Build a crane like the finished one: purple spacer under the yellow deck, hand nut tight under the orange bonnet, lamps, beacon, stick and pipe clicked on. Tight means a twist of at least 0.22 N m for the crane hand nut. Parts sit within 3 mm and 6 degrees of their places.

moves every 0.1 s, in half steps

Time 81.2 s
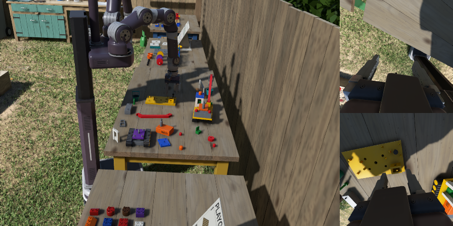C528 R513703706500600500600500494053e500578696 L429656829500600500526500404094e422541791

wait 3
R497498497
R499498496
R499498496
hold
hold
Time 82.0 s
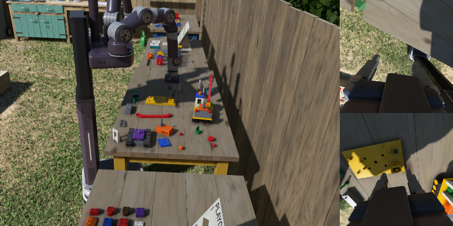C528 R513703706500600500600500494053e500578695 L429656828500600500526500404094e423540791

R497518497
R497538497
R499548499
R499548499
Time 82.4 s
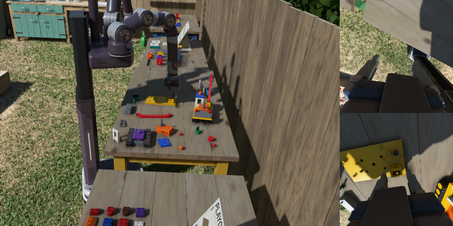C528 R513710706500600500600500494053e500585696 L429656828500600500526500404094e423540791

R499540499
R499528499
R497512497
hold
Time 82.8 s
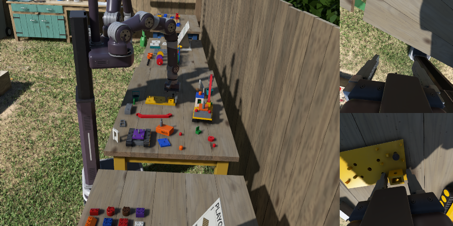C528 R513717706500600500600500494053e501591696 L429656828500600500526500404094e422540791

R500498497
hold
R499500499500500500460
R499498499500500500460
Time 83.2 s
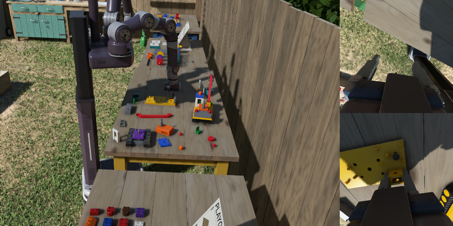C528 R513717706500600500600500494036e501591696 L429656828500600500526500404094e422540791

R499498499500500500464
hold
hold
hold
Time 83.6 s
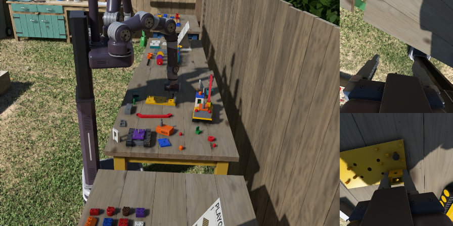C528 R513717706500600500600500494036e501591697 L429656828500600500526500404094e422540791

R499476496
R497452491500504500500
R490440469500510500500
R479442443500516500500
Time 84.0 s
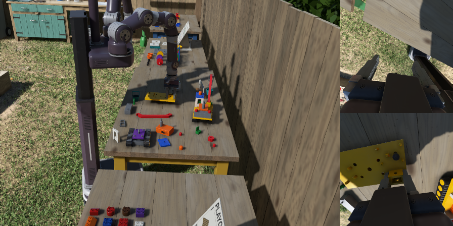C528 R512707701500600500599500489036e501583695 L429656829500600500526500404094e422540791

R475450424500522500500e504446452
R471462411499526501500e502462441 Le501502499
R467472404500528503500e498472431 Le501500501
R466478400501530501500e505476427
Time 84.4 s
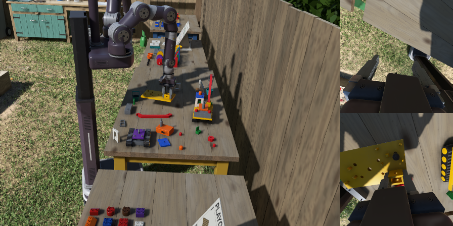C528 R506699682500600501595500469036e501573682 L429656828500600500526500404094e422541791

R465480396499534501500
R466482394499534501500
R465486396499536501500
R463486394499538501500
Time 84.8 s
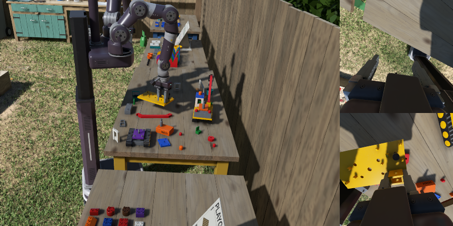C528 R498696660500600501583501445036e504569663 L429656828500600499526500404094e423540792

R463486394497538500500
R463488394497538500500
R463490394499540501500
R466490394499540501500
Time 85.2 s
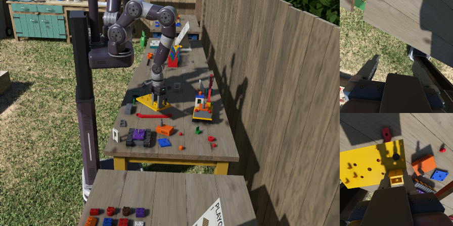C528 R491693637500600501564501423036e502567637 L429656828500600500526500404094e423540792

R463492394499540501500
R463492394499540501500
R465492396499538501500
R466492394499536501500
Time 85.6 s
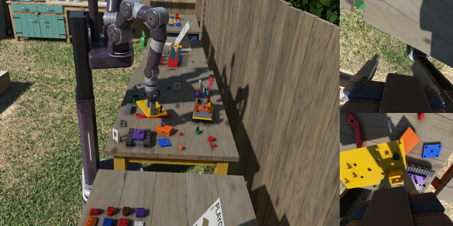C528 R483692614500600501539501408036e491565612 L429656828500600500526500404094e423540792

R466494394499536501500
R468496396497534500500
R466496397499532501500
R468496396500530500500
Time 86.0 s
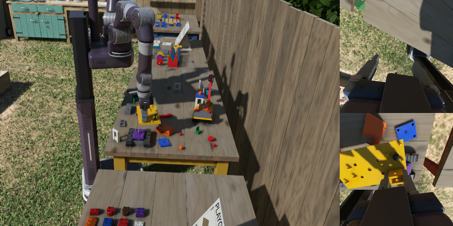C528 R476691591500600501515501401036e476564596 L429656828500600500526500404094e423540792

R469500400500526500500e442508464 Le501500501
R470504407500522500500e452514463
R478512433497516500500e471520467
R488524461497508500500e486528480 Le501500501
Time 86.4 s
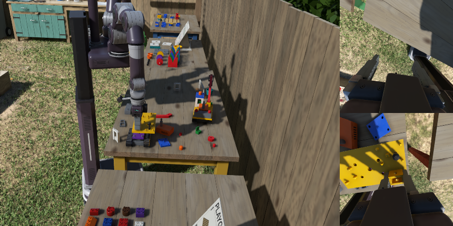C528 R470693574500600500501500400036e466567588 L429656828500600500526500404094e423540792

R496520484
R499506496
hold
hold
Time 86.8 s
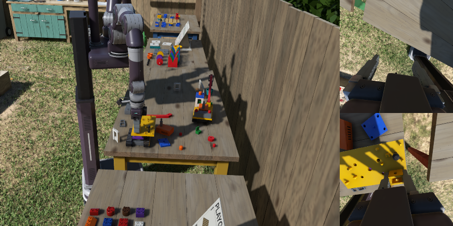C528 R470695573500600500500500400036e465570587 L429656828500600500526500404094e423540792

hold
hold
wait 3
R501498504
hold
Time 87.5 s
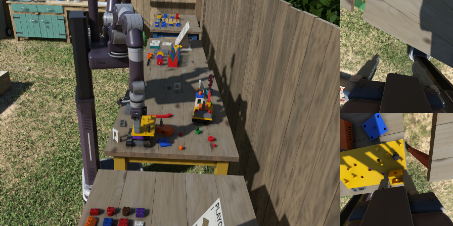C528 R470695573500600500500500400036e465569587 L429656828500600500526500404094e423540792

hold
hold
R484506501503502500500
R469512502
R467512500
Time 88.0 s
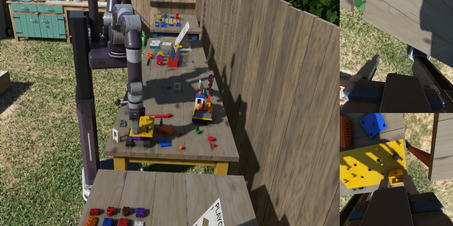C528 R467697573500600501499501400036e463571585 L429656828500600500526500404094e423540792

R472512502
R484514504501502501500
R494512503
R500506500500500500500
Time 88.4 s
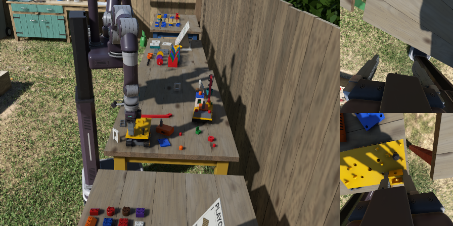C528 R463700573499600501499501400036e460574584 L429656828500600500526500404094e423540792

hold
hold
hold
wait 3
R500502500500498500500
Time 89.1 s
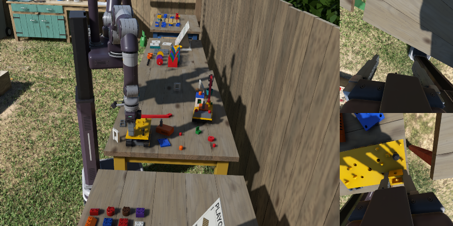C528 R463700573499600501499501400036e460574584 L429656828500600500526500404094e423540792

R500506500
R499508501
R500508500
hold
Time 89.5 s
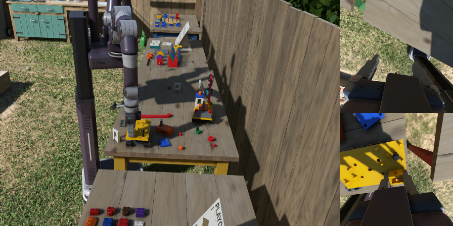C528 R463702573499600501500501400036e460576583 L429656828500600500526500404094e423540792

hold
hold
R500508500
R499518501
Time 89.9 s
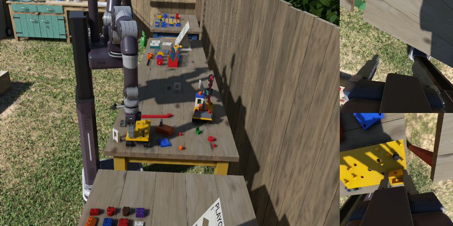C528 R463703573499600501500501400036e461577583 L429656828500600500526500404094e423540792

R499520501
R500516500
hold
R501500501
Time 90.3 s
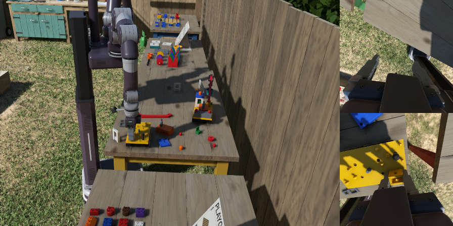C528 R463706573500600501500501400036e461580582 L429656828500600500526500404094e423540792

hold
hold
R500500503
R500502503
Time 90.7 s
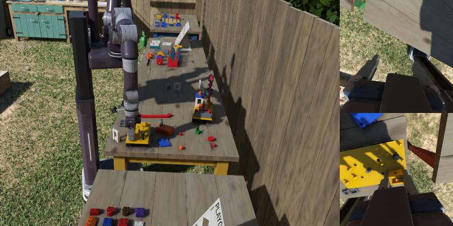C528 R463706573500600501500501400036e461580583 L429656828500600500526500404094e423540792

hold
R500502500500500500510
R500502500500500500507
R500500500
